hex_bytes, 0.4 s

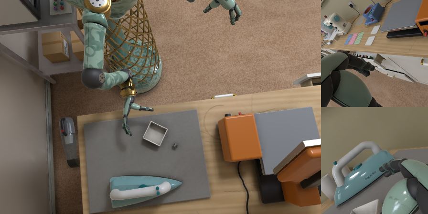R -76 936 122, 75 15 -64, -65 -1 -76, 81, tips 12 -23 96, 18 102 96, 3 103 97. L 192 725 449, 0 100 0, -92 0 40, 81, tips 13 10 103, 18 -89 104, 3 -89 105. Camera 1889, 0 98 19, 100 0 0

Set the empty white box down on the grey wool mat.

9057F978E8008008000008008008008008008008008008007FD806800800800800000800800800800800800800800800
